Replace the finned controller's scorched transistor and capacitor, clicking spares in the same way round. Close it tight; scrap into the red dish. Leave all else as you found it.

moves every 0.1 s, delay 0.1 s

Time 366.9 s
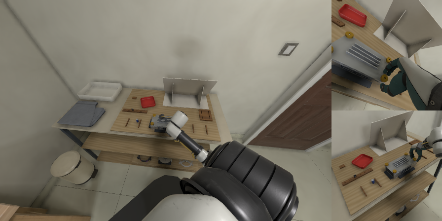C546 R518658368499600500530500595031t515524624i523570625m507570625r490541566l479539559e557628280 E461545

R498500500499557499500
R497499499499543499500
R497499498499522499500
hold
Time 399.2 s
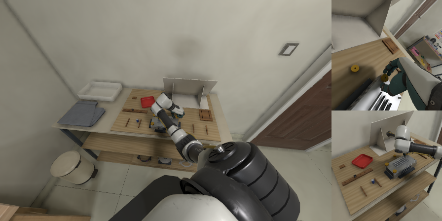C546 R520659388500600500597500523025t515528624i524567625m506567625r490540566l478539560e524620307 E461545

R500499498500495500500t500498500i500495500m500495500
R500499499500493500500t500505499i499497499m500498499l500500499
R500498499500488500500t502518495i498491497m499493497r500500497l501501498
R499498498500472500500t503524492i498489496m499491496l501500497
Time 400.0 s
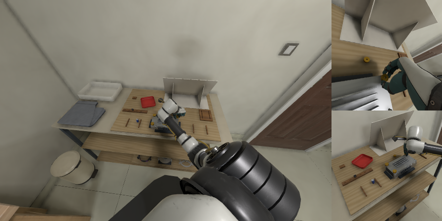C546 R520659388500600500562500579015t516533624i524564625m506561624r490540562l479540556e538625298 E461545

R500497499500445500500t502529487i497482493m500488494r500500497l500500498
R500497499500444501500t502530486i497481493m500487494l500500498
R499497498500445501500t502529487r500501497l500501498
R499497498500450501500t502528488i497482494m500488495l500501498
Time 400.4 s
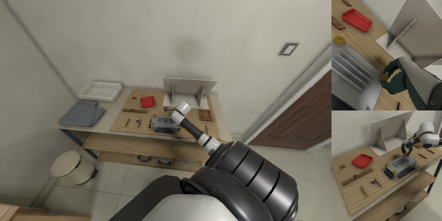C546 R520659388501600500490500600014t516533623i524564625m506561624r490540559l479540553e563619295 E461545

R499497499500453501500t502526489
R499498499500456501500t502525490i497484495m500489495r499501499l500501499
R499498500499459501500t502522491i497486495m500490495
R500498500499461501500t501519493i497487496m500492497r499501499
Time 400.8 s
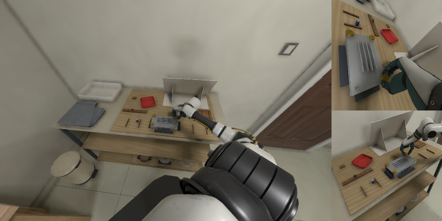C546 R520659388501600500433500574014t515533623i525563625m506561624r490541557l478541551e577605301 E461545

R500498500499461500500t502518494i497488496r500501499
R500498499500460500500t501517494i498489496m500493497r500502499
R500498499500459500500t501518494i498488496
R500498499500455500500m500492497
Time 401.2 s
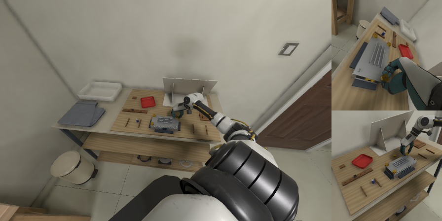C546 R521659388501600500404500528015t515533624i524564625m506562624r490543556l478542551e575601309 E461545

R500498500500450500500t501515495i498489497m500493497
R500498499500450500500t501516495
R500498499500453499500t501517494i497488496
R500498498500463499500t501520493i497486495m500491496
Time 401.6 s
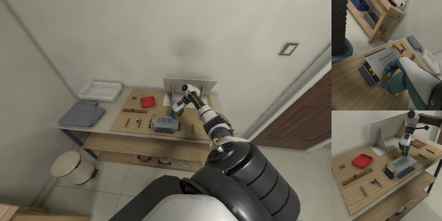C546 R520659388499600500407499464015t515533624i525564626m506562624r490543556l478542551e556602320 E461545

R500497498500479499500t502522492i497485495m500490496
Rt502524490i497484494m500489495
R501498498500499499500t502522491i497486495m500490496
Rt501516494i498489496m500493497
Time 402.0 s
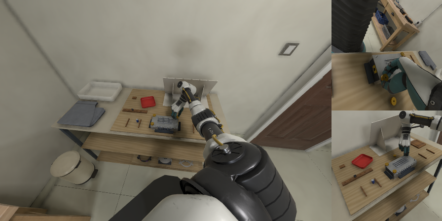C546 R520659388500600500419500441015t515533624i524564625m506561624r490543556l478542551e542598327 E461545

Rt501518494i498487496
Rt501514496i498490497m500494498
R500497498500502500500t500505498i499496499m500498499
R501497498500506500500t500499500i500501500m500501500
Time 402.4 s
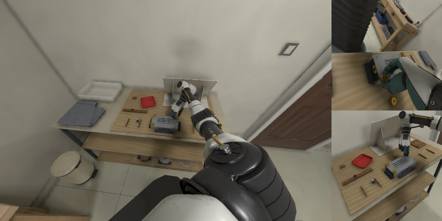C546 R520659388500600499419500442016t515532624i524564625m506562624r490543556l478542551e542598328 E461545

R501498498501520500500t500497500i500503500m500503500
R501498498501535499500t500496500i500505500m500504500
R501498497501545500500t500494500i499505499m500506500r500499502l500499503
R500497497500548501500m500506500r500498506
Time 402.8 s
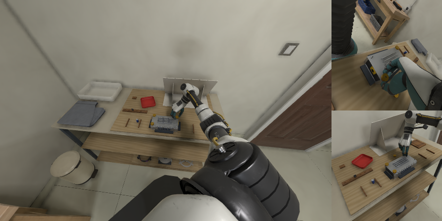C546 R521659388501600500405501470024t515529624i524569626m506566625r490543556l478542551e552602322 E461545

R499498497500549501500i500501500m500504500r500499504l501498506
R497498497500546501500t500498501i500499501m500501501r500498506
R497498498501542501500l500500503
R497498498501540501500i500499500r500498503l500500502
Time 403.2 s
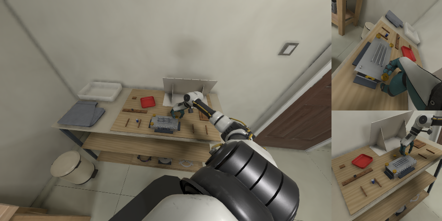C546 R521659388501600499406502534031t514524624i524571626m506571625r490541563l479539557e573601310 E461545

R498498498501540501500r500500502l500500502
R497498498501540501500r500500502
R498499499501541501500
R498499499500544500500
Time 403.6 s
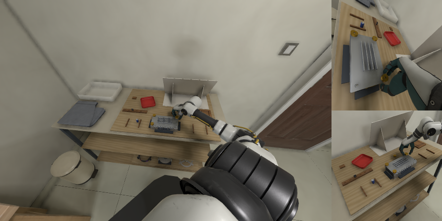C546 R520659388500600500437500578031t514524625i524570625m506570626r490540566l478539559e579603302 E461545

R498499499500549500500
R498499500500553499500
R498499500500555499500
R498499500500557499500
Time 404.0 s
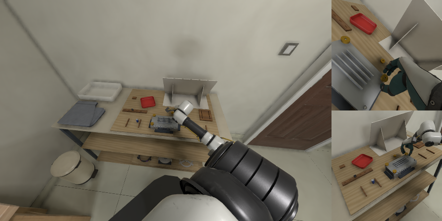C546 R520659388499600500500500600031t514524625i524570625m506570626r490540566l478539560e567617295 E461545

R498499499500558499500
R498499499499557499500
R498499499499557499500
R498499499499557499500
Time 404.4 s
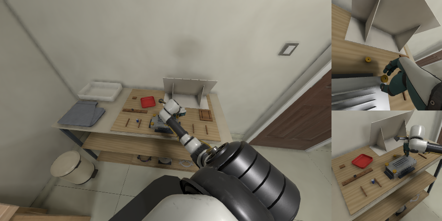C546 R520659388499600500570501571031t514524625i524570625m506570626r490540566l478539560e541625297 E461545

R498499499499551499500
R499498499499531499500
R499498498
hold
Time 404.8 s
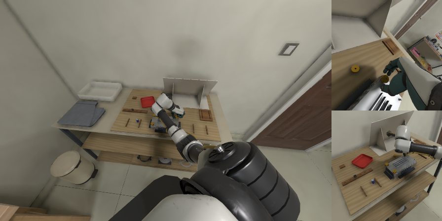C546 R520659388500600500598500522031t514524625i524570625m506570626r490540566l478539560e524620307 E461545

hold
R500498498500499500500t501503500i500498500m500497500
R500499498500497500500t501506500i500495500m500494500
R500499498500496500500i500495500
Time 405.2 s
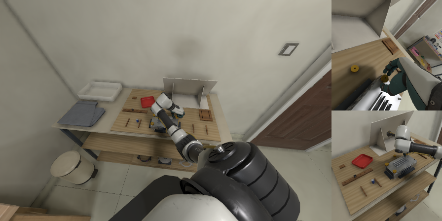C546 R520659388500600500597500523028t515525625i524569625m506569626r490540566l478539560e524620307 E461545

R500499499500495500500t500505500i500495500m500494500
R499498499500493500500t500501500i500499500m500499500
R500498499500488500500t500509497i499497499m500496498r500500499l501500499
R500498499500472500500t502521492i498491496m500491495r500500497l501500497
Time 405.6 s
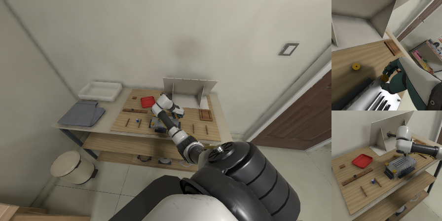C546 R520659388500600500595500531020t515529625i524564626m506564626r490540566l478539559e525621306 E461545

R501498499500456500500t503531487i498485495m500486493
R501497498500447500500t503531486i498484494m500486493r500500497l501500497
R501497499501445500500t503531486m499486494r500500497
R500497499501444501500t503531486i498483494r500500497l500500498
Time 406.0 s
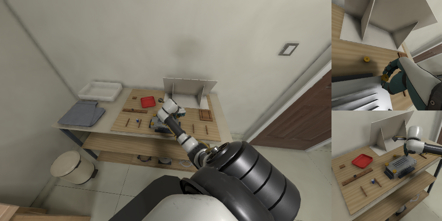C546 R520659388500600499562501579015t516532624i524563625m507562624r490540562l479539556e538625298 E461545

R500497499500445501500r500500497l500500498
R500497499500445500500
R500497499500446501500t502528488i497484495m500488495r500501497l500501498
R500497499500448501500t501526489i496486495l500501498
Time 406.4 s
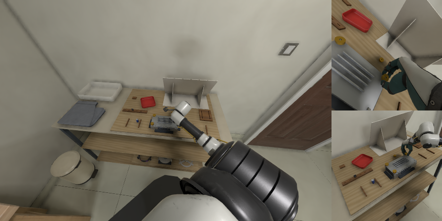C546 R520659387501600499491501600014t517533623i525563625m505561624r490540559l479540554e562620295 E461545

R500497500500451501500t500524490i496487495m501489495l500501498
R499497500500455501500t500522491r500501499
R499497500500459501500t499521492i497487495m501490495l500501499
R500497499499460501500i498487496r499501499
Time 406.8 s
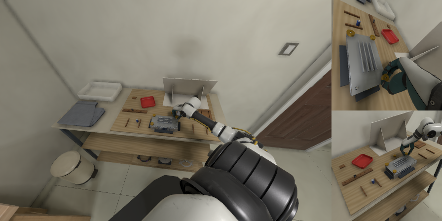C546 R520659387501600500432501573014t517533623i524563625m506562625r490541557l478541552e577605301 E461545

R500497499499460500500r499501499
R500497500500460500500t499520493i498489496m500490496r500501499
R500497500500458501500t500522491i497487495m499488495r500502499
R500497500500454500500m499489495
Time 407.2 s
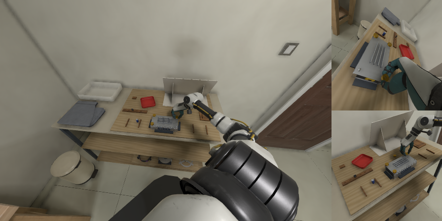C546 R520659388501600500404501527015t516533624i525563625m506562625r490542556l478542551e575601309 E461545

R500497500500450500500t500522492
R499497500500451500500t500525490i496485495m501487495
R499497500500454500500t500526489m501487494
R499497498500465499500
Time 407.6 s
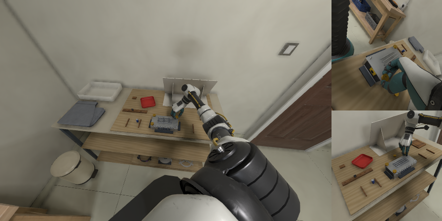C546 R520659388499600500410499456014t517534623i524564625m506562625r490543556l478542551e549601324 E461545

R499497497500481499500t499524490i497484494m500487494
Rm500488495
R500497498500499499500t499523491i497486495m500489495
Rt498516495i497490497m500492497
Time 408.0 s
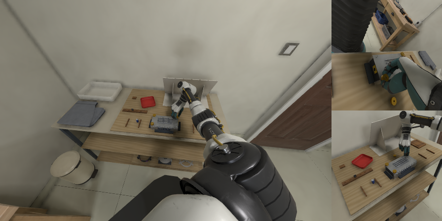C546 R520659388499600500419499441014t516533624i525563625m506562625r490543556l478542551e542599327 E461545

Rt498514495i498491497m500493497
R500497498t498511497i498493498m500495498
R500497498500502500500t500504499i500497499m500498499
R500497498500507500500t500499500i500501500m500501500
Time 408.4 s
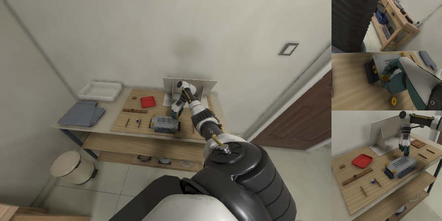C546 R520659388500600500419500441016t516532624i524563625m506562625r490543556l478542551e542598327 E461545

R501498499500522499500t500498500i500503500m500503500
R501498498501536499500t500496500i500505500m500505500
R502498497501545500500t499493500i499506500m500506500r500498504l501498502
R501497496500549501500t499495500i499505500l501498506
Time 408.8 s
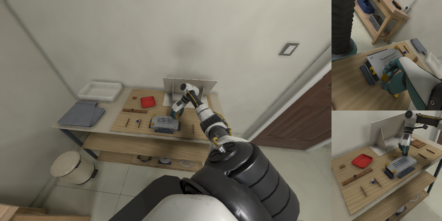C546 R521659388501600500404501471024t516528624i525568625m506566625r490543556l478542551e552602322 E461545

R499498497500549501500i499501500r500498507l500499504
R498498497500546501500r500500504l500499502
R498498498501542501500r500500504l500500502
R498499499501540501500r500500502
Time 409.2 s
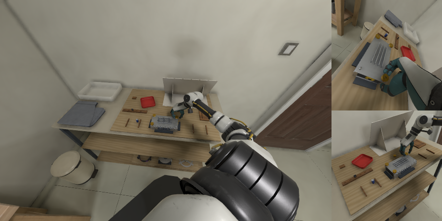C546 R520659388501600499406501535031t515524624i524570625m506569625r490541563l478539556e573601310 E461545

R498499499501539501500r500500502
R498499498500539501500r500500502l500500502
R499498499500541500500
R499499499500546499500r500499501
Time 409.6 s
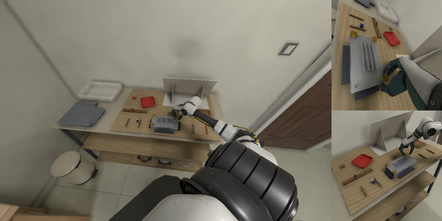C546 R520659387500600499444500583031t515524624i524570625m506569625r490541566l478539559e577606300 E461545

R499499499501550499500l501500501
R498499500501553499500
R498499500500556499500
R498500500499557499500
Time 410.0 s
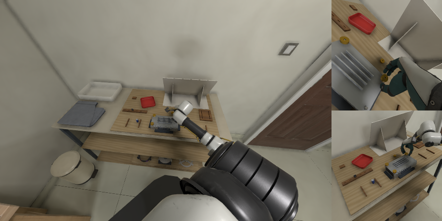C546 R520658388499600500502500600031t515524624i524570625m506569625r490540566l479539559e566617295 E461545

R499500499499557499500
R499499499500557499500
R499499499499557499500
R498499499499557499500
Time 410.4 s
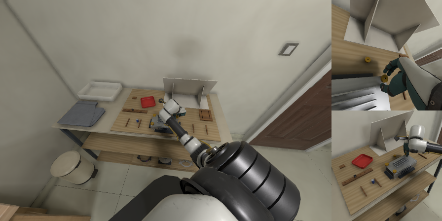C546 R520659388499600501572500570031t515524624i524570625m506569625r490540566l479539560e541625297 E461545

R498499499499549499500
R498498498499529498500
R499498498499511499500
R500498498
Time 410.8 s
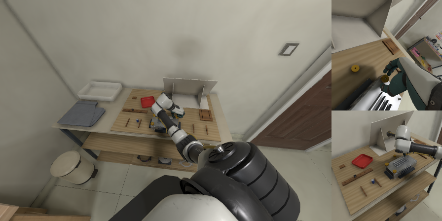C546 R520659388500600500597500523031t515524624i524570625m506569625r490540566l479539560e525621306 E461545

hold
hold
hold
R499499499500499500500t500504500i500496500m500496500
R499499498500498500500
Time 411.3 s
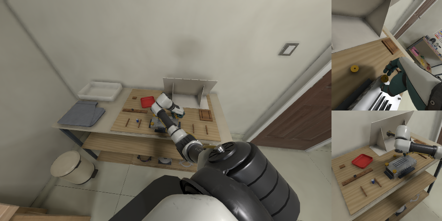C546 R520659388500600500598500522031t515524624i524570625m506569625r490540566l479539560e524620307 E461545

R500499498500496500500t500504500i500495500m500496500
R500498499500495500500t500504500i500495500m500496500
R500498499500493500500i500495500m500496500
R500498499500488500500t499500500i500500499m500501500
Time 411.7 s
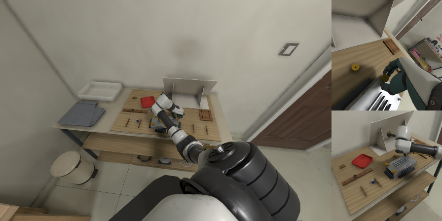C546 R520659388500600500596500527021t515529624i524564625m506564625r490540566l479539560e525621306 E461545

R500498498500472500500t501512496i499495498m500495498r500500498l500500499
R500498498500456500500t502525491i498489496m500489495r500500497l500500497
R500498498501447500500t504533486i498484495m499485493r500500497
R501497499501445501500t503530487r500500497l501500497
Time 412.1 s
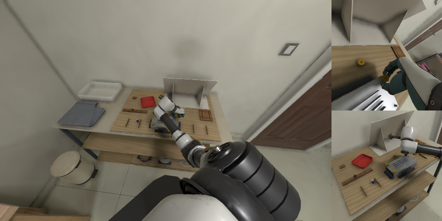C546 R520659388500600499581500559017t516531624i524563625m506562624r490540564l479539558e533625300 E461545

R501497499500445501500t503531486i497482494m500486494r500500497
R501497499500445500500r500500497l501501498
R500497500500445500500t500530487r500500497l500500498
R499497499500446501500t499528488i497483494m500488494l500500498
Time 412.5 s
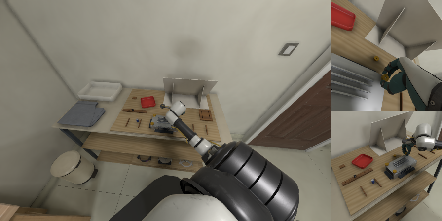C546 R520659388501600499519501598014t518533623i524563625m506561624r490540561l479540555e556623295 E461545

R499497499500448501500t498526489i497485494m499489495r500501497l500500498
R499497499500452501500t498523491i498487496m500490496l500501498
R500497500500455501500t498521492m500490496
R500497500500459501500t499520493i498488496r499501499l500501499
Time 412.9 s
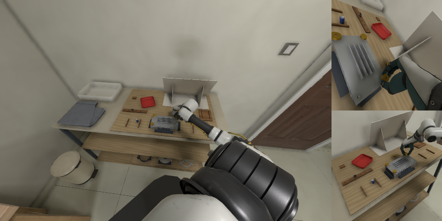C546 R520659387501600500449501586014t517533623i524563625m505562625r490540558l479540552e575608299 E461545

R500497500499461501500t499518494i497489496m500491496l500501499
R500498500499461500500t499517494i497490496r500501499
R500498500500459500500i498491497r500502499
R500498500500458500500t500518493i498490496
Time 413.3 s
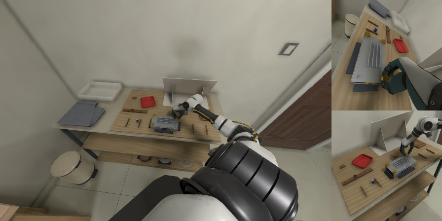C546 R520659387501600500411501546015t516532624i524562625m506562625r490541556l478542551e577601307 E461545

R500497501500454500500t500522492i498488496m500490496
R500497501499451500500t500525490i497486495m500488495
R500497500499451500500t500527489i497485495m500487494
R499498499499453500500t500526489
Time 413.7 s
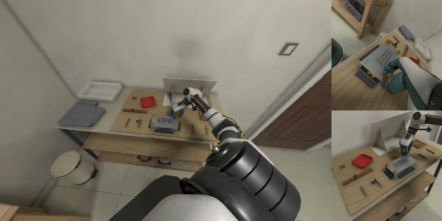C546 R520659388500600500401500487014t516533624i525563625m505562625r490543556l478542551e561603317 E461545

R499497498500464500500t500525489
R498497497500480499500t500523490m500488494
Rt499523491i497486495m500489495
hold
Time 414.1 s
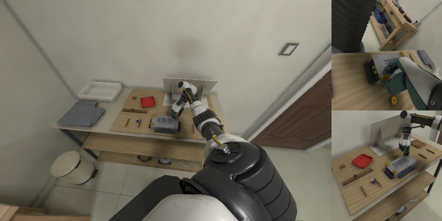C546 R520659388499600500419499442014t516533624i525562625m506562624r490543556l478542551e543599327 E461545

Rt499522492i497488496m500490496
R499497498
Rt500521492m500491496
R499497498500501500500t500511497i499494498m500495498
R499497498500503500500t500501500i501500500m500499500
